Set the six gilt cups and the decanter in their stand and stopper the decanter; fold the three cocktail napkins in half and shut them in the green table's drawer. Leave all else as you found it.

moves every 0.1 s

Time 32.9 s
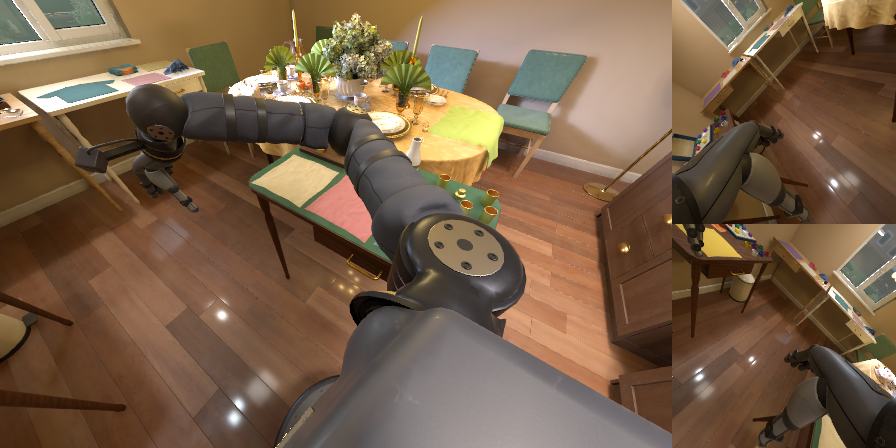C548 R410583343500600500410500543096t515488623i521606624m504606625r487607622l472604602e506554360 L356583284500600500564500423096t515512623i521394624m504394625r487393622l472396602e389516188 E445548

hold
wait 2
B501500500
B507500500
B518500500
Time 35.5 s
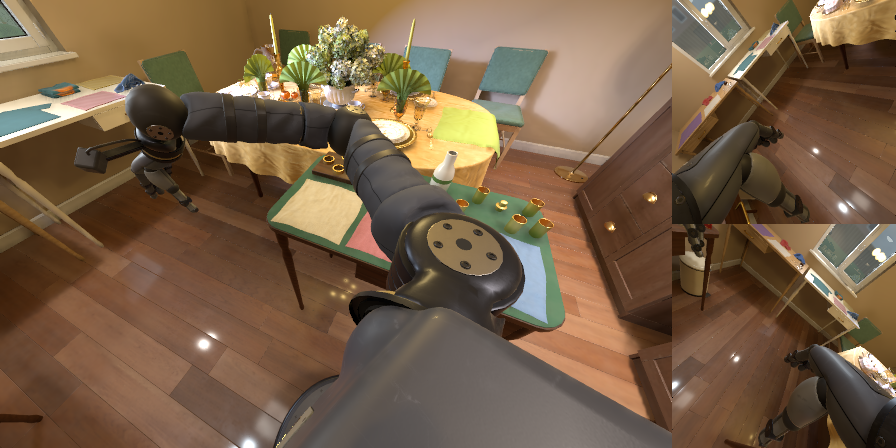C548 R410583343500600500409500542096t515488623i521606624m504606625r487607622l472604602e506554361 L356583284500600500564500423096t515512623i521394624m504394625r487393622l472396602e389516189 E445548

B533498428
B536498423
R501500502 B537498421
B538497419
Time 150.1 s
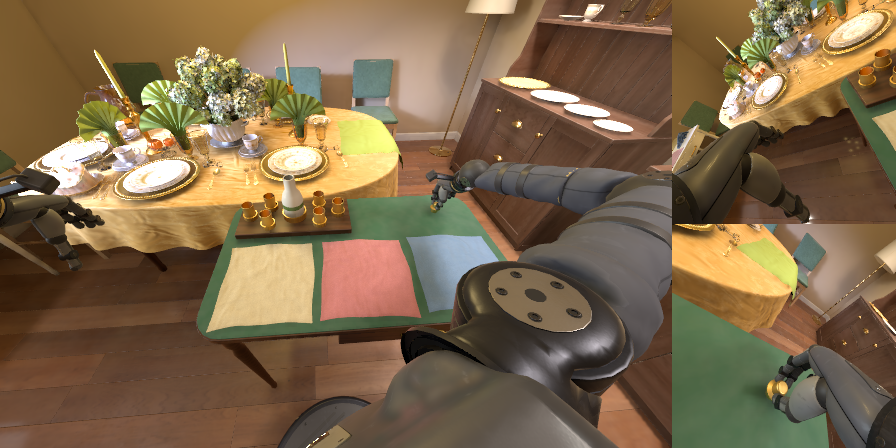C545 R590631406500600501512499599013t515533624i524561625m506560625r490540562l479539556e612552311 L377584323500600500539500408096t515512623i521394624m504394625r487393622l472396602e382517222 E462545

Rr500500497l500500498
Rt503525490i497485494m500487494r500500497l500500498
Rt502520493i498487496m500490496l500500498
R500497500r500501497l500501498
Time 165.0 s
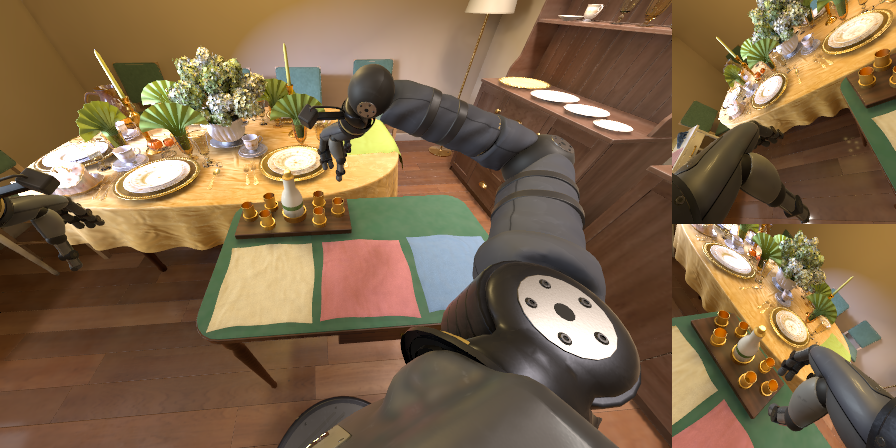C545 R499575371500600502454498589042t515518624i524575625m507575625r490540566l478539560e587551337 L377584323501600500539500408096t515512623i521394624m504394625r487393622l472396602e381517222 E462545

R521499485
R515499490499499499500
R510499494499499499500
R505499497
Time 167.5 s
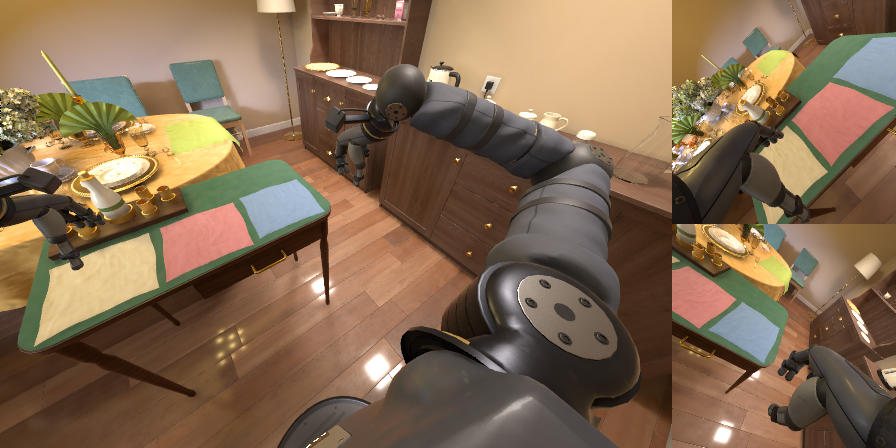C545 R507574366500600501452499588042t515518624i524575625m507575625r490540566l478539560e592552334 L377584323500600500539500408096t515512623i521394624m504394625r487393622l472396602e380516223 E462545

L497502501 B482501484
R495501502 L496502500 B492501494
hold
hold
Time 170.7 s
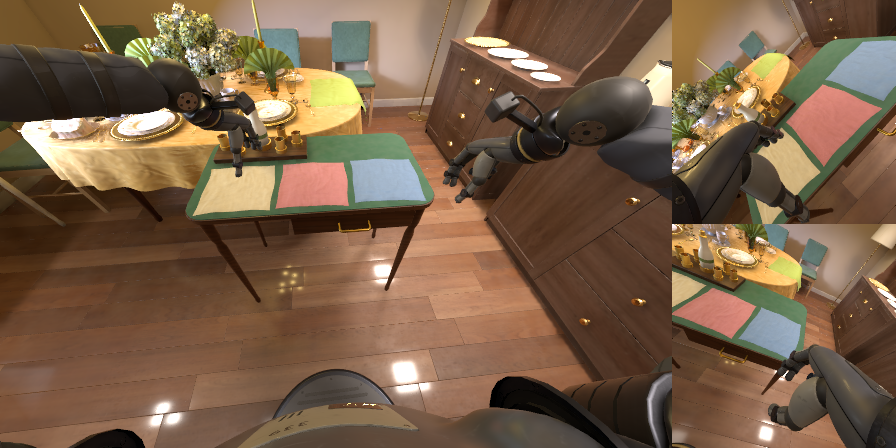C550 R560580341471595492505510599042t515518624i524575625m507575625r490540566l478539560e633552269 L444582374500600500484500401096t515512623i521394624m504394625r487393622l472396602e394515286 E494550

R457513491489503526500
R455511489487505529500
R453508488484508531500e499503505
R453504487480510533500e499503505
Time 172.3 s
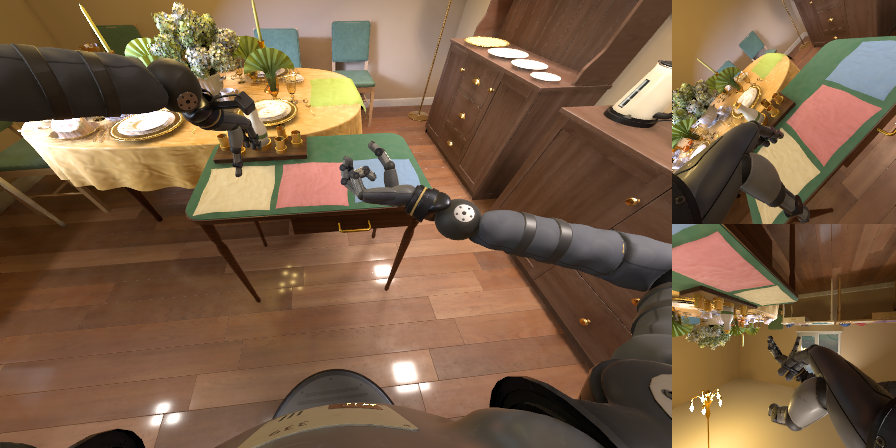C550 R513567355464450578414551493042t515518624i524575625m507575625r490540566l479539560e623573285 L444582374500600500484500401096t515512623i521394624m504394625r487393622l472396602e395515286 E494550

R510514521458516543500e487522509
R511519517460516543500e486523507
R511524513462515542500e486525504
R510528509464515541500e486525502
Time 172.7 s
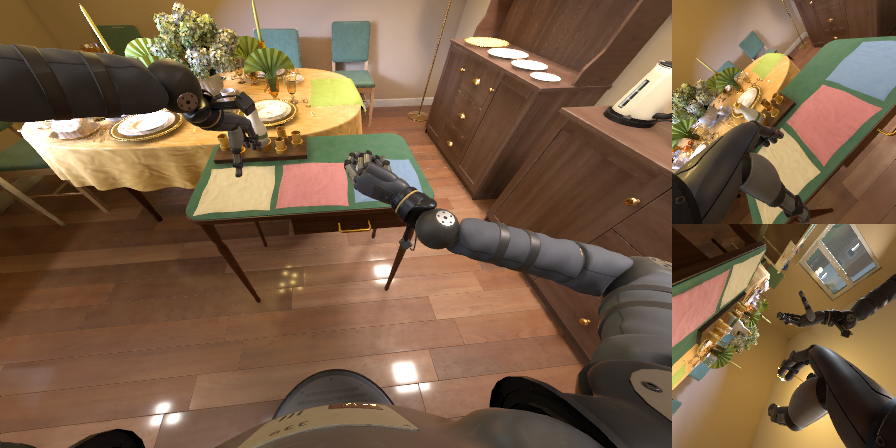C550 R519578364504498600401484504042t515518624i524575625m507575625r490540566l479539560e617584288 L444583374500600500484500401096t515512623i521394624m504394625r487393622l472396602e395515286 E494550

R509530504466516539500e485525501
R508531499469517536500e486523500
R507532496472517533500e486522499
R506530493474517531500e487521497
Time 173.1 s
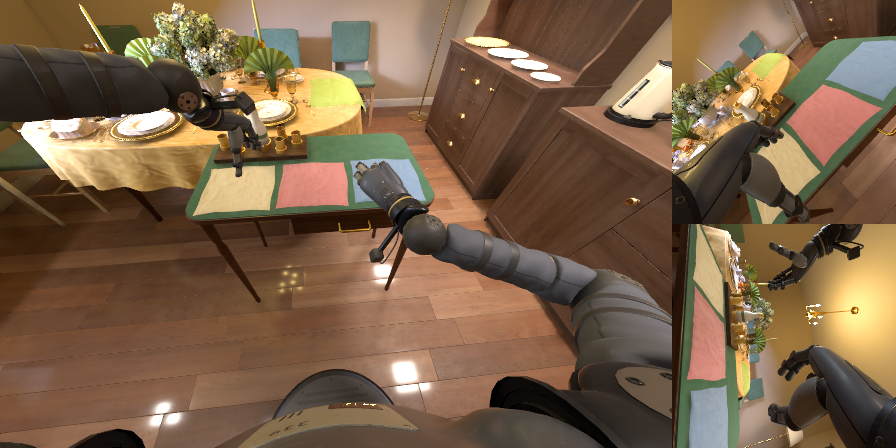C550 R523594363514551585429446544042t515518624i524575625m507575625r490540566l479539560e611594288 L444582374500600500484500401096t515512623i521394624m504394625r487393622l472396602e395515286 E494550

R504529491476517528500e488519497
R503526490479516524500e488516497
R503524490481515521500e490515496
R503521489484513518500e491513495
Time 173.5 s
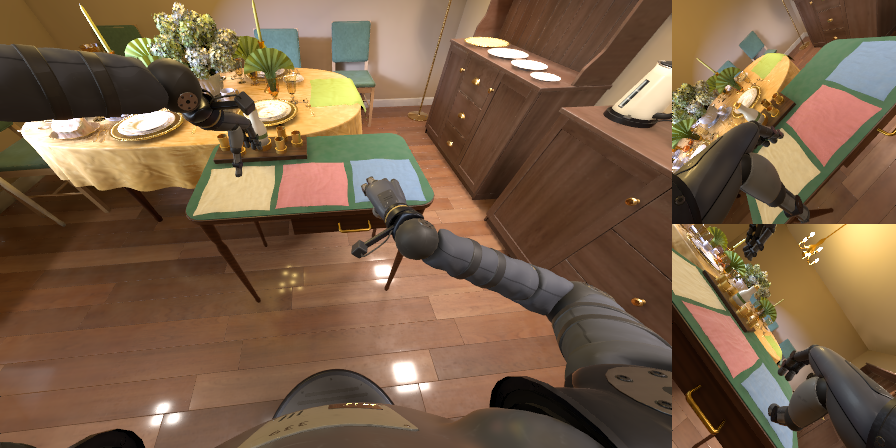C550 R525607358505580560466445576042t515518624i524575625m507575625r490540566l479539560e606601286 L444582374500600500484500401096t515512623i521394624m504394625r487393622l472396602e395515286 E494550

R502517490487511514500e493511496
R501514491489510511500e493508498
R501510493491508509500
R500507495494505506500
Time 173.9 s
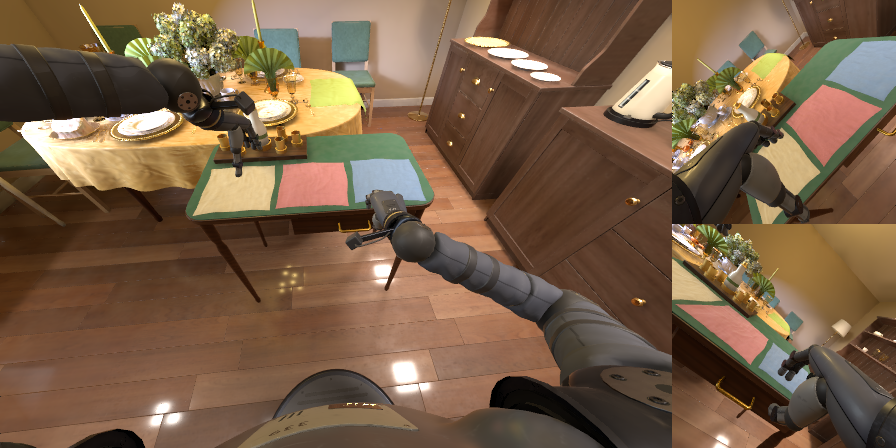C550 R525614354497590544488456589042t515518624i524575625m507575625r490540566l479539560e603605284 L444582374500600500484500401096t515512623i521394624m504394625r487393622l472396602e395515286 E494550

R500504497497503503500
hold
hold
hold
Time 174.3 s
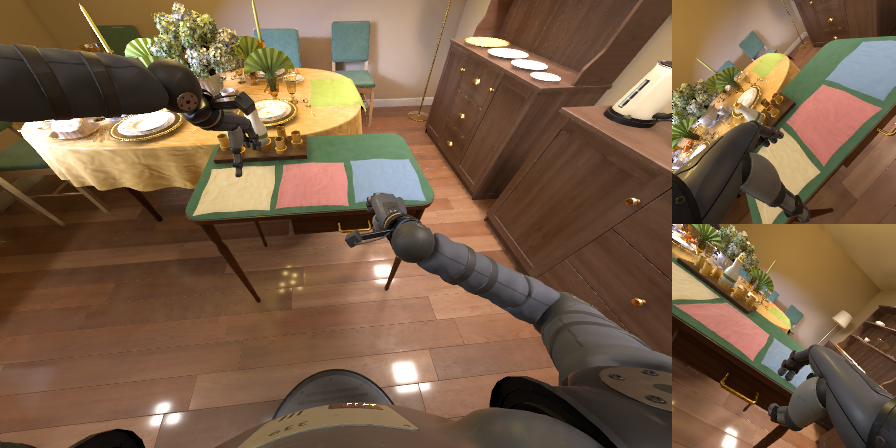C550 R525615353496591542492458590042t515518624i524575625m507575625r490540566l479539560e602606284 L444583374500600500484500401096t515512623i521394624m504394625r487393622l472396602e395515286 E494550

R499504502t500505500i500496500m500495500
R498510505501500500500
R496517509502500500500t500505500m500495500
R494523513502500500500t500504500i500497500m500497500
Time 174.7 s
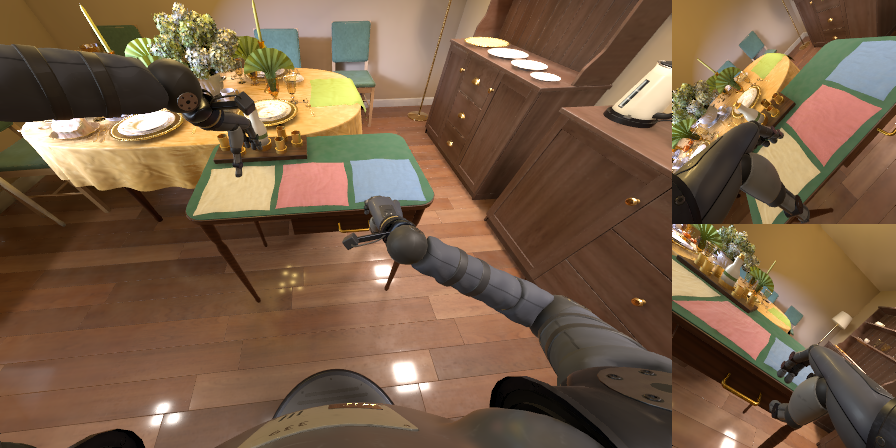C550 R524621356496590544492456590033t515523624i524571625m507570625r490540566l479539560e601608283 L444583374500600500484500401096t515512623i521394624m504394625r487393622l472396602e395515286 E494550

R493529515502500500500i500500501m500499500
R492532516503500500500t501512497i499495499m500495498r500500498l500501498e491509497
R492533517504500500500t500503499i500499500m500499500r500501500l501500500e490509498
R492533517503500500500t501510498i500495499m500495499r500500498l501500499
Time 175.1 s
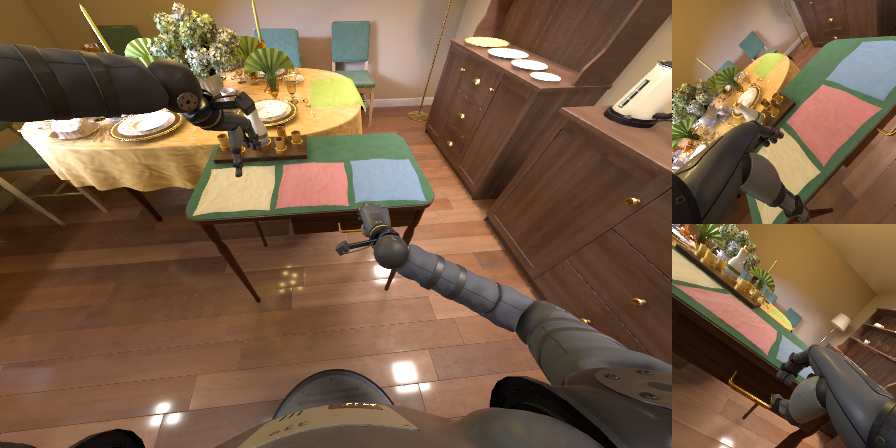C550 R520635364496588547492453588022t515530623i523568625m507567624r490540565l479539559e597612282 L444583374500600500484500401096t515512623i521394624m504394625r487393622l472396602e395515286 E494550

R493530516503500500500t499494502i501500501m500502502r500500501l500500501
R494527514m500502501
R496521511502500500500
R497516509
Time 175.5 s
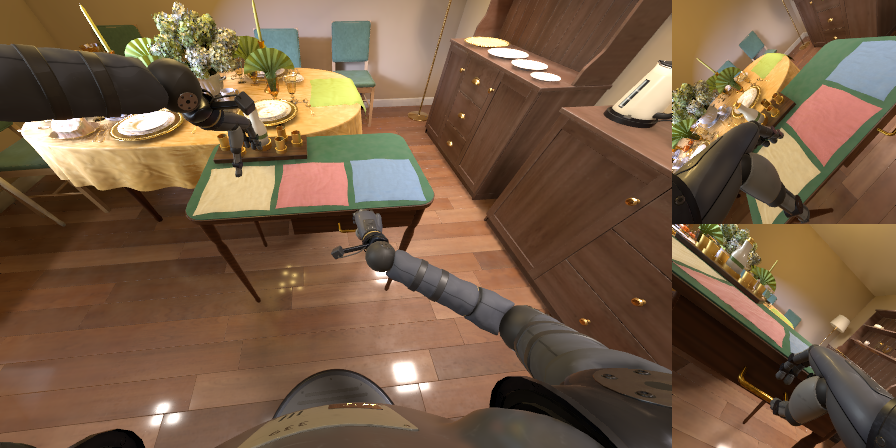C550 R518646369496587550491450586028t514526625i524568626m507568625r490540566l478539560e592616281 L444582374500600500484500401096t515512623i521394624m504394625r487393622l472396602e395515286 E494550

R498514508
R499513507
R500513507
R499513508
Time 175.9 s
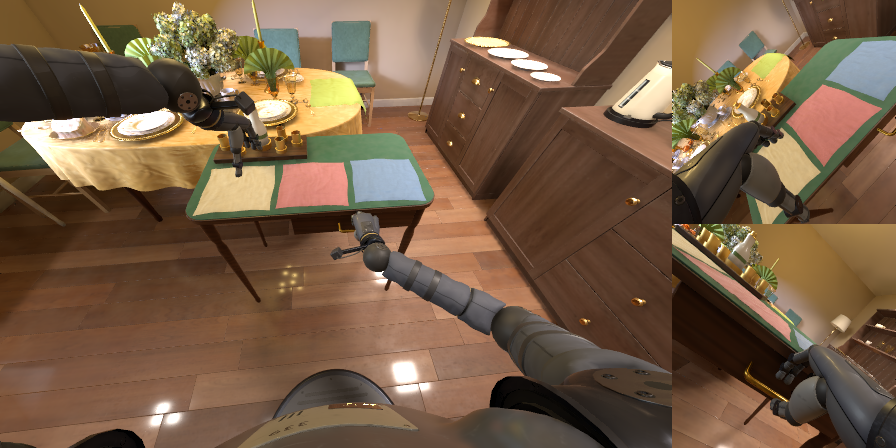C550 R517652373496587550492450586028t514525625i524568626m507568625r490540566l478539560e588618281 L444582374500600500484500401096t515512623i521394624m504394625r487393622l472396602e395515286 E494550

R499513508e496500504
R500512507
R500511507
R500512507
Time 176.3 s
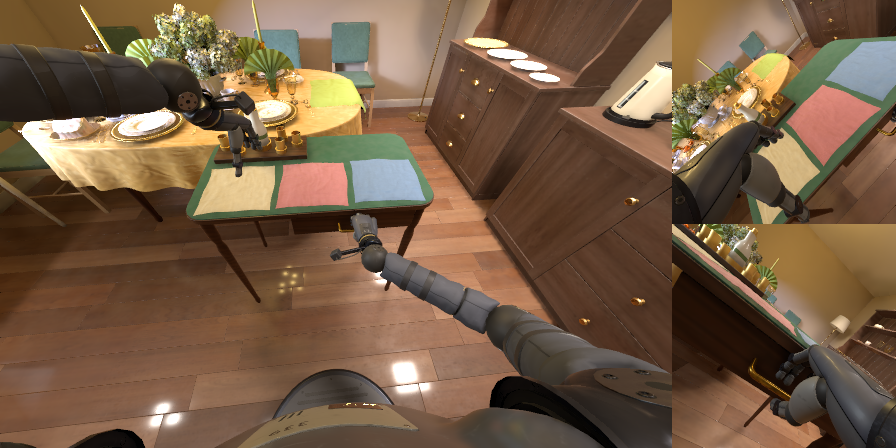C550 R517656376496585552492448585027t514525625i524568626m506567625r490540566l478539560e586618283 L444582375500600500484500401096t515512623i521394624m504394625r487393622l472396602e394515287 E494550

R500510507m500502500
hold
Rm500503500
hold
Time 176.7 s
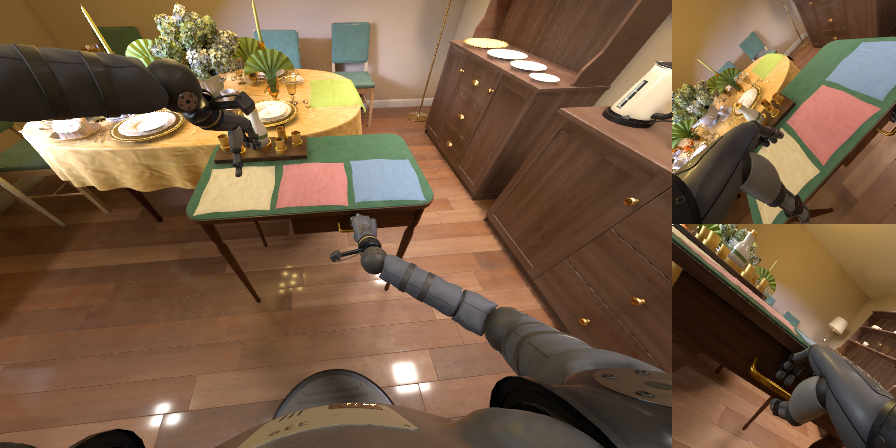C550 R517657376496584553492446584027t514525625i524568626m506566625r490540566l478539560e585619282 L444582375500600500484500401096t515512623i521394624m504394625r487393622l472396602e394515287 E494550

Rm500504501
hold
Rm500505501
hold
hold
Rm501505500
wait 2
R501506506497499500500
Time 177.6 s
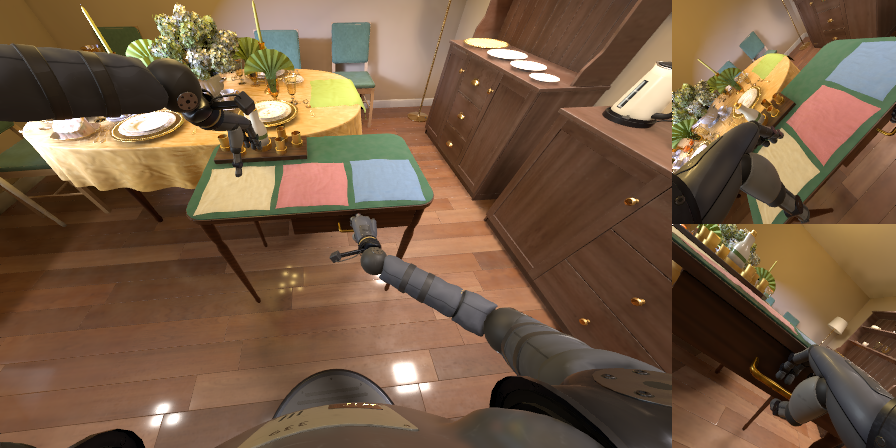C550 R517657376496584554492446584028t514525625i524568626m506568625r490540566l478539560e585619282 L444582375500600500484500401096t515512623i521394624m504394625r487393622l472396602e394515287 E494550

R501505506498499500500
R501504505500500500500
R501503503502500500500
R501501501503500500500
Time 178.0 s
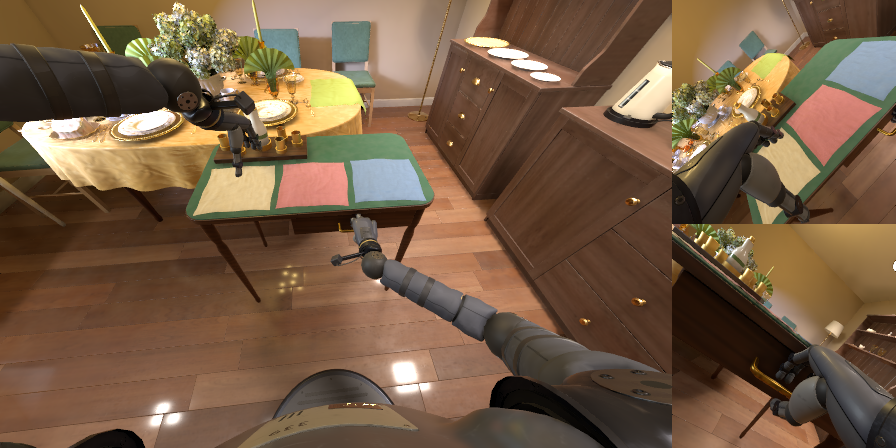C550 R517658375495581558492442581030t514525625i524568626m507571625r490540566l478539560e585620279 L444582374500600500484500401096t515512623i521394624m504394625r487393622l472396602e395515286 E494550

R501500500504500500500
R501499499505500500500m500501501
R500499498506499501500m500499501
R500500498506499501500m500497500
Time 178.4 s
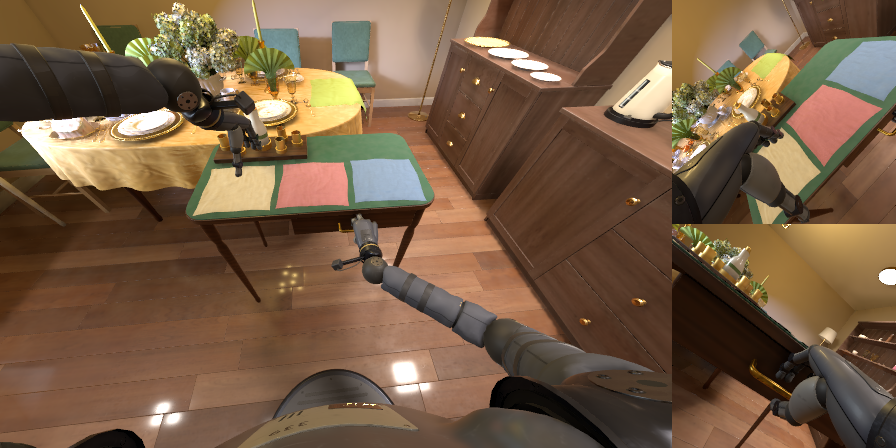C550 R517657375494576565492435575030t514525625i524568626m507571626r490540566l478539560e585622276 L444582374500600500484500401096t515512623i521394624m504394625r487393622l472396602e395515286 E494550

R500501499507500500500m500497499
R500502501507501500500
R500502501507500501500
R500502502507500501500
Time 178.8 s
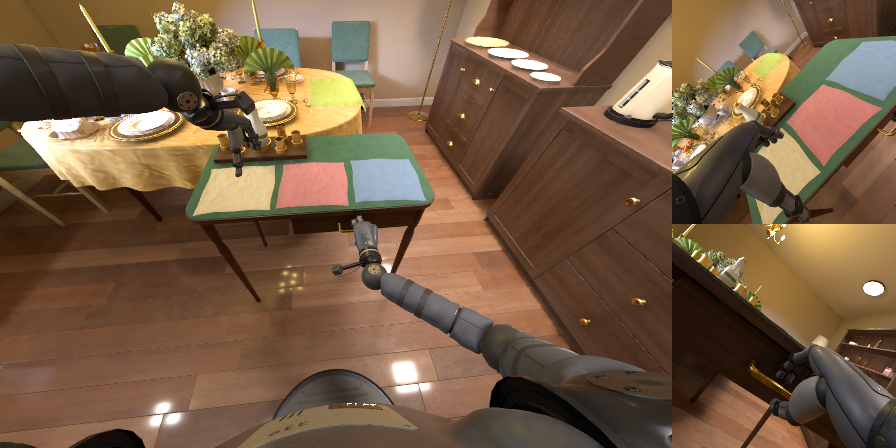C550 R517658376494568573493427568029t514525625i524568626m507569625r490540566l478539560e583624274 L444582374500600500484500401096t515512623i521394624m504394625r487393622l472396602e395515286 E494550

R499502502506500501500
R499502502506500501500
R500503501507500500500
R500502501506500500500
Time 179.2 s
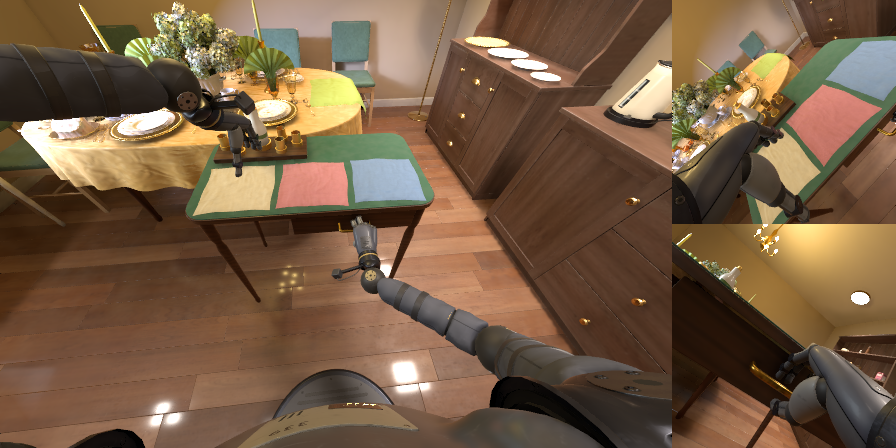C550 R517658377493561579493421560029t514525625i524568626m507569625r490540566l478539560e581625274 L444582374500600500484500401096t515512623i521394624m504394625r487393622l472396602e395515286 E494550

R500501501504500501500
hold
hold
hold
Rt501507500i500494500m500495500
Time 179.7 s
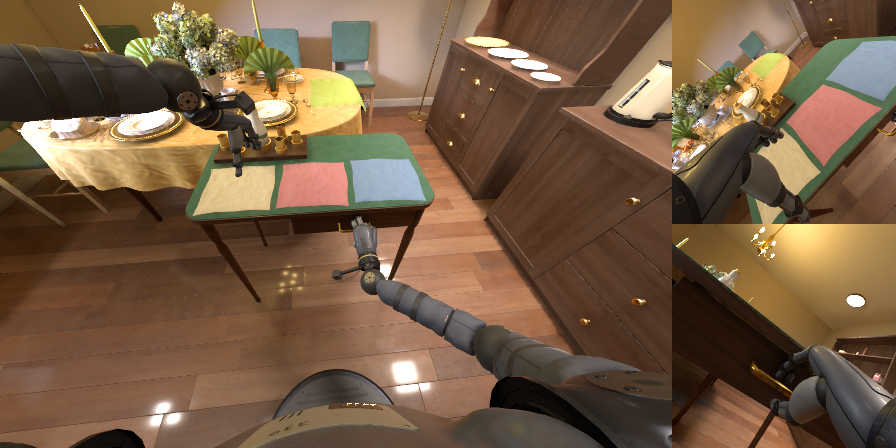C550 R517658377493559581494419559029t514525625i524568626m507569625r490540566l478539560e580625274 L444582374500600500484500401096t515512623i521394624m504394625r487393622l472396602e395515286 E494550

hold
Rt500506500i500494500m500495500
Rt500506500i500494500m500495500
Rt500506500i500494500m500495500
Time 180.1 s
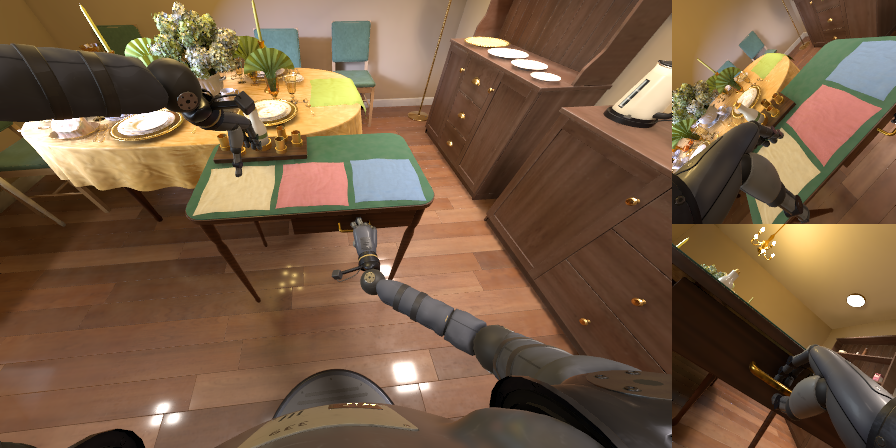C550 R517658377493559581494419559012t515534625i524560626m507562625r490540566l478539560e580625274 L444582374500600500484500401096t515512623i521394624m504394625r487393622l472396602e395515286 E494550

Rt500506500i500494500m500495500
Rt500506500i500493500m500495500
Rt500501499i499493499m500495500
Ri499495499m500495500
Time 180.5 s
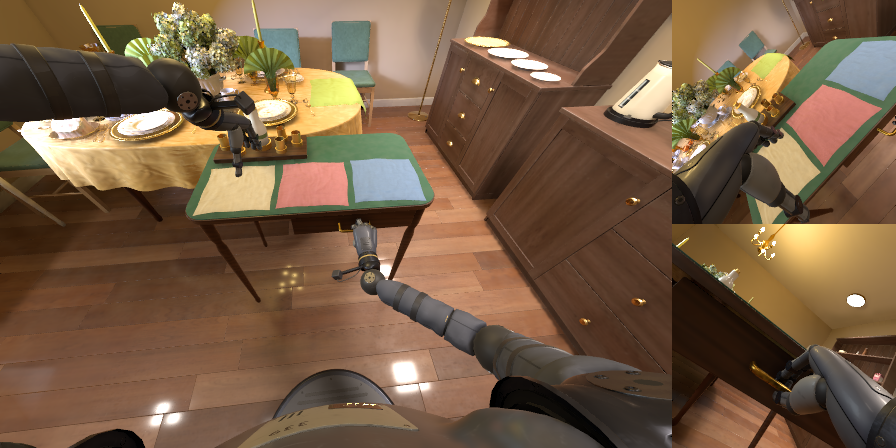C550 R517658377493559580494419559003t515537625i524553626m507556625r490540566l478539560e580625274 L444582374500600500484500401096t515512623i521394624m504394625r487393622l472396602e395515286 E494550

Ri499498499m500495500
Rt500509497i499496498m499497498
Rt503526490i497488495m499491494r500500498l501500498
Rt505540479i495481491m498485490r500500497
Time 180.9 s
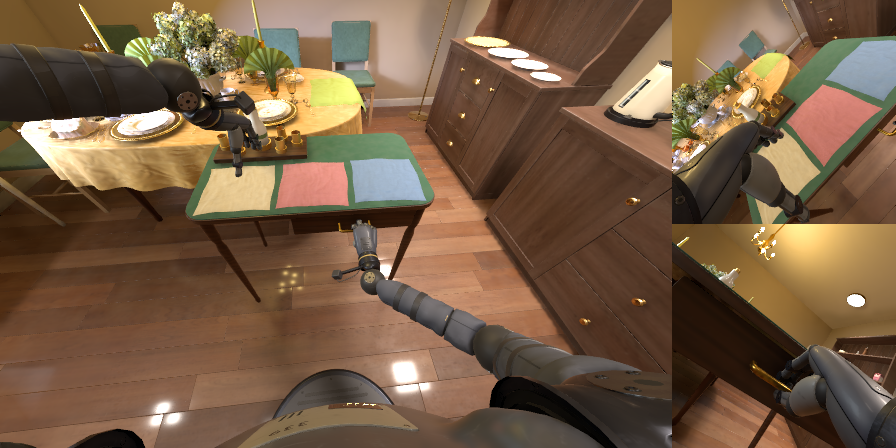C550 R517659377493559580494419559000t515541624i524552625m506551623r490540565l479539559e580625274 L444582374500600500484500401096t515512623i521394624m504394625r487393622l472396602e395515286 E494550

Rt506542475i494478488m498483489l501500497
Rt505538476i493477488m498485490r500500497
Rt505537477r500500497l501500497
Rr500500497
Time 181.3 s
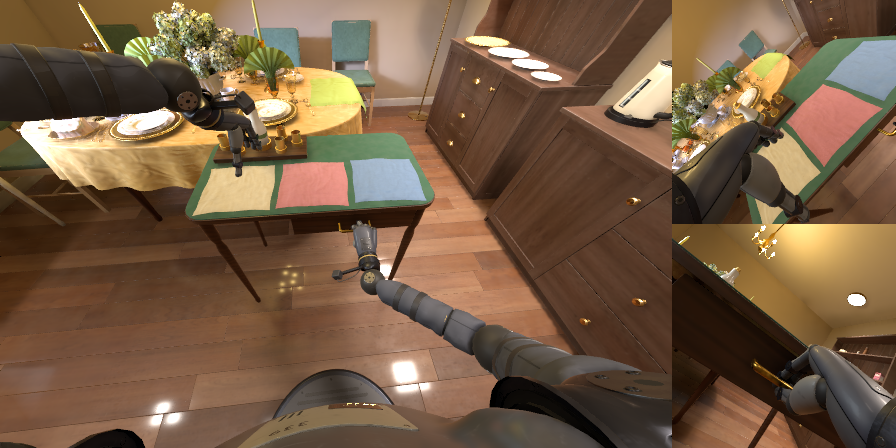C550 R517660377493559580494420559000t516543623i524551625m506548622r490540561l479539555e580625274 L444583374500600500484500401096t515512623i521394624m504394625r487393622l472396602e395515286 E494550

Rm499486491r500500497l500500498
Rr500500497l500500498
R500495496
R500495493r500501498l500501498
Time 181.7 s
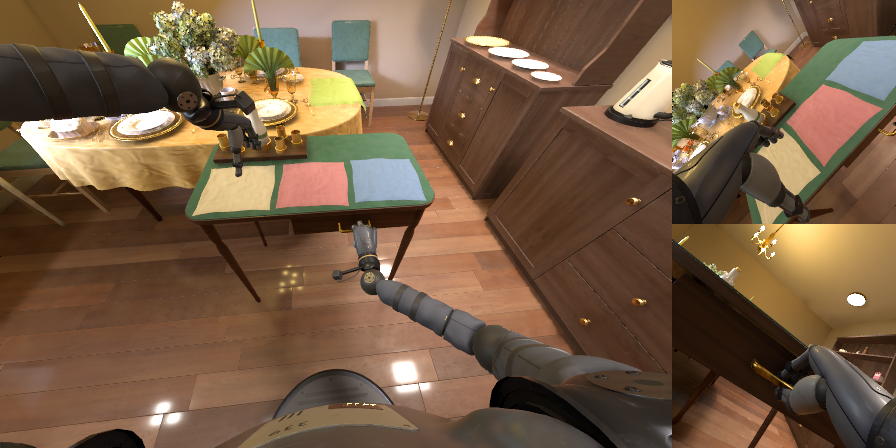C550 R517660377493559580494419559000t516543623i524551625m505548622r490540558l479539553e580625273 L444583374500600500484500401096t515512623i521394624m504394625r487393622l472396602e395515286 E494550

R500495490
R501495489
R501495488r499501499l500501499
R501495488
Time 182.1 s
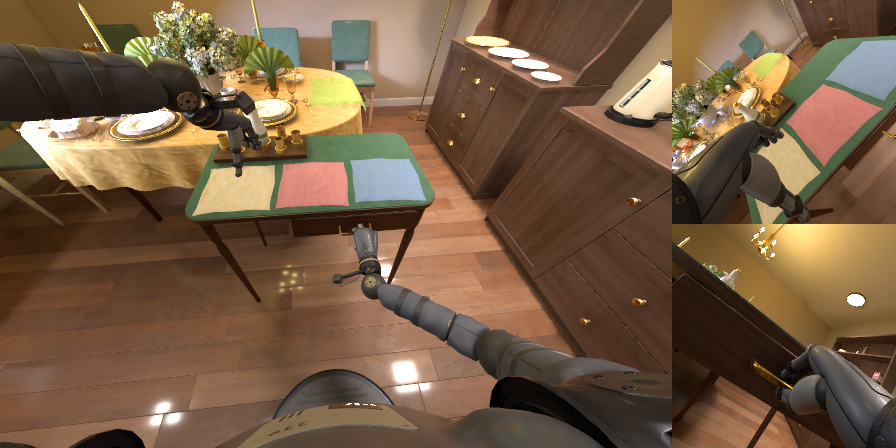C550 R517660373493559580494419559000t516543623i524551625m505548622r490541557l478541552e581625271 L444583374500600500484500401096t515512623i521394624m504394625r487393622l472396602e395515286 E494550

R501495488
R501495488m499486490r500502499l500501499
R501495485
R501495480
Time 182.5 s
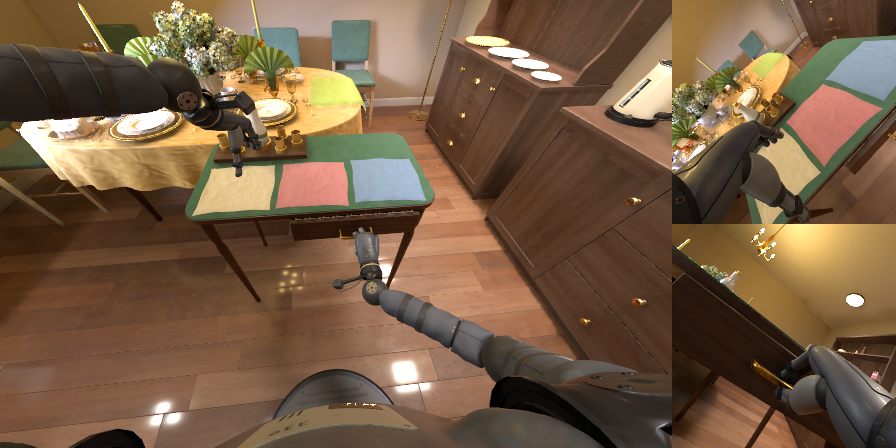C550 R518660369493559580494419559000t516543623i524551625m506548622r490543556l478542551e583626268 L444583374500600500484500401096t515512623i521394624m504394625r487393622l472396602e395515286 E494550

R502495476
R502495474
R502495474t504537478i493477488e512498488
R502495473
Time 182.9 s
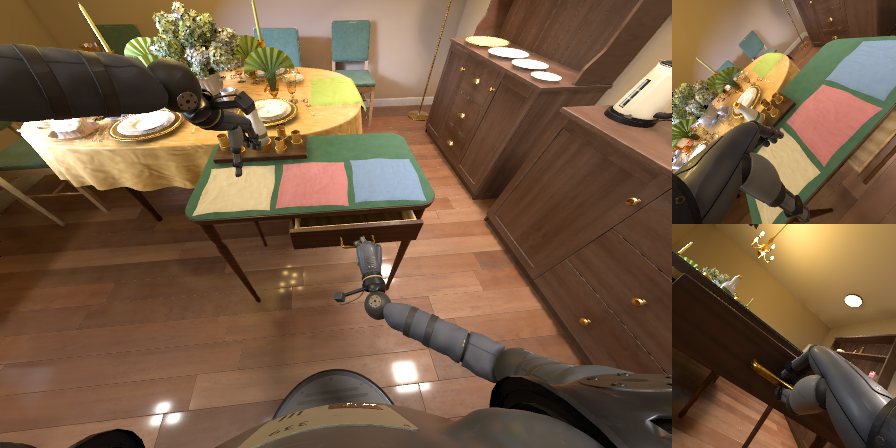C550 R519660359493559580494419559000t516543623i524551625m506548622r490543556l478542550e587626263 L444583374500600500484500401096t515512623i521394624m504394625r487393622l472396602e395515286 E494550

R502495473
R502495473
R502495473
R502495473
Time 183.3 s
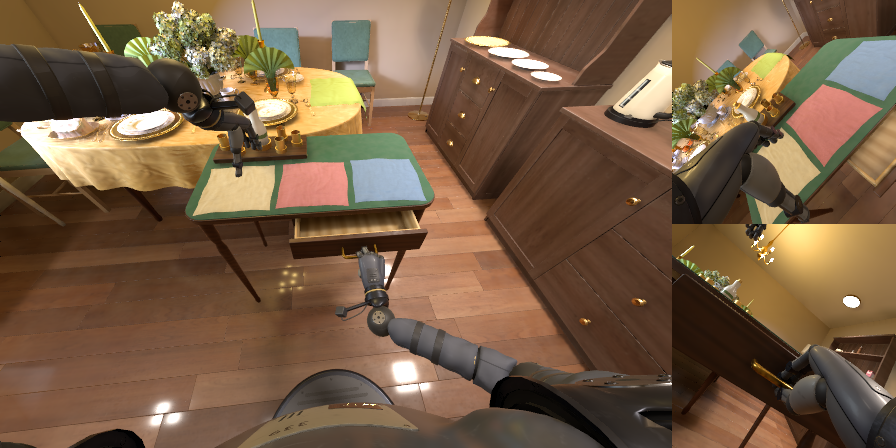C550 R520660349493559580495420559000t516543623i524551625m506548622r490543556l478542550e591626257 L444583374500600500484500401096t515512623i521394624m504394625r487393622l472396602e395515286 E494550

R502495473
R502495473
R502495473
R502495473t504537478m498485489
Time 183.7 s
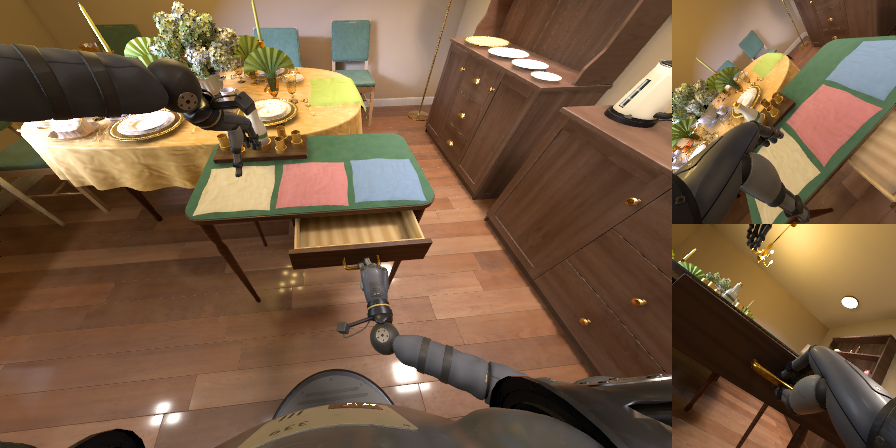C550 R521660339493559580494419559000t516543623i524551625m506548622r490543556l478542550e594625251 L444583374500600500484500401096t515512623i521394624m504394625r487393622l472396602e395515286 E494550

R502495473
R502495473
R502495475
R502495480e507496493
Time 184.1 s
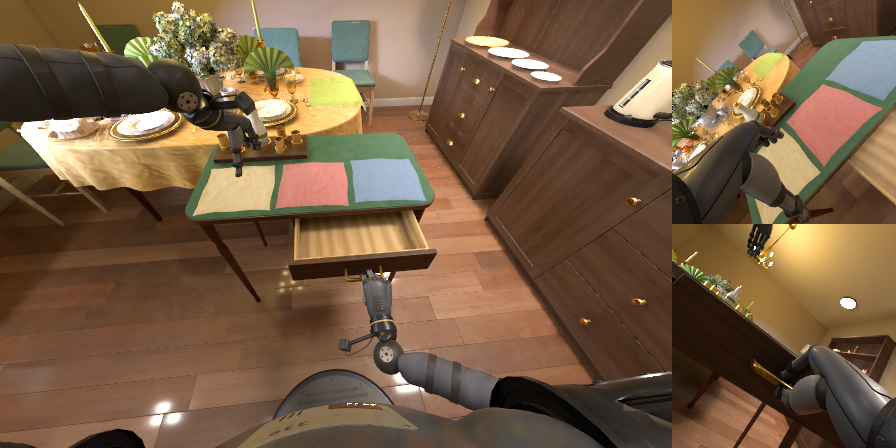C550 R522660330493559580494419559000t516543623i523551625m506547622r490543556l478542550e596624245 L444583374500600500484500401096t515512623i521394624m504394625r487393622l472396602e395515286 E494550

R501495486
hold
hold
Rt503536479
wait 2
R501495493
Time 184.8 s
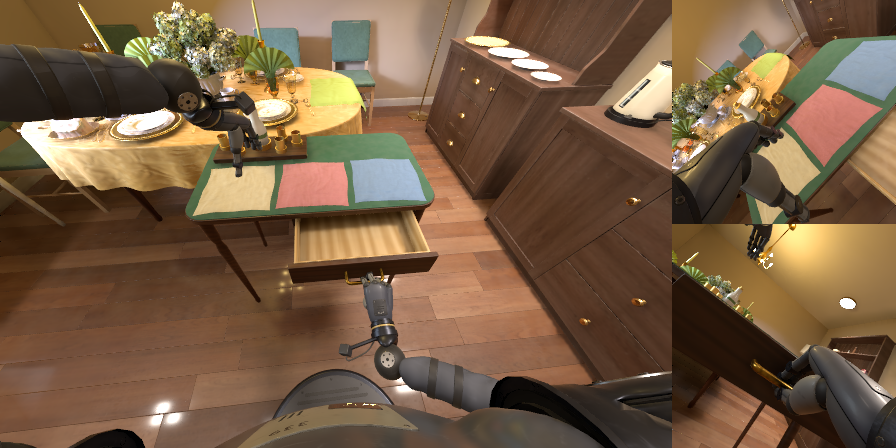C550 R522660328493559580494419559000t515543623i523550625m506547622r490543556l478542550e597624245 L444583374500600500484500401096t515512623i521394624m504394625r487393622l472396602e395515286 E494550

R501495490
R501495488
R501495489
hold
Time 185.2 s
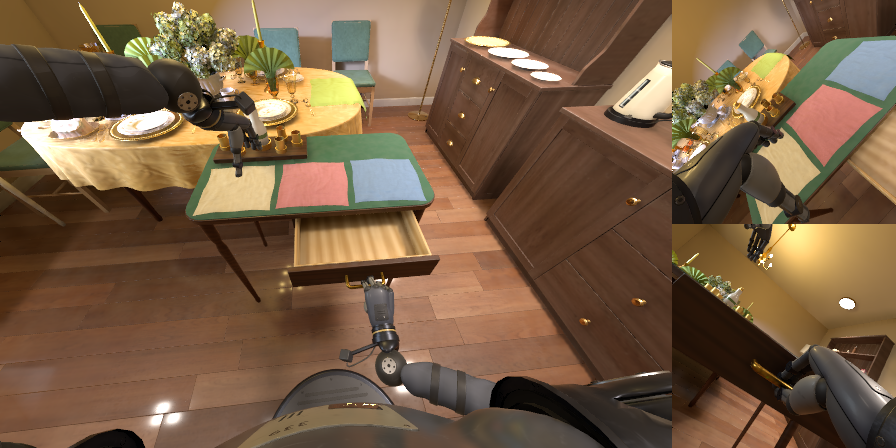C550 R522660325493559580494419559000t515543623i523550625m506547622r490543556l478542550e598623243 L444583374500600500484500401096t515512623i521394624m504394625r487393622l472396602e395515286 E494550

hold
hold
R500495493
R501496490
R501496488t502536479m498485488
